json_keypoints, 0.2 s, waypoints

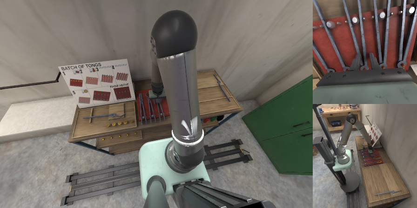R 417 49 33, 0 0 -100, 6 100 0, 28. Base. Camera 0 137 685, 52 -10 -85, -19 -98 0
{"arm": {"points": [417.9, 48.9, 152.8, 416.0, 24.7, 32.8, 419.0, 72.7, 32.7]}, "base": [0.0, 0.0, 0.000]}

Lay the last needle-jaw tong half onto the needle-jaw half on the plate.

{"arm": {"points": [417.7, 48.0, 160.3, 415.8, 23.7, 40.3, 418.8, 71.7, 40.2]}}
